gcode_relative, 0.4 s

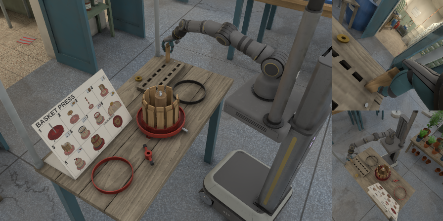R 712 -1 106, 0 0 -100, 98 22 0, 26, tips 13 20 105, 18 59 106, 3 59 105. Base. Camera -333 1114 1108, 49 -52 -70, -73 -69 0

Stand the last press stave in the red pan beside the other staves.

G91 G1 X-0.5 Y-0.1 Z-0.7 A0.0 B0.0 C0.0 S15.1
M100 (thumb) 0.0 6.7 0.8
M100 (index) 0.7 -7.2 0.7
M100 (middle) 0.0 -4.9 0.0
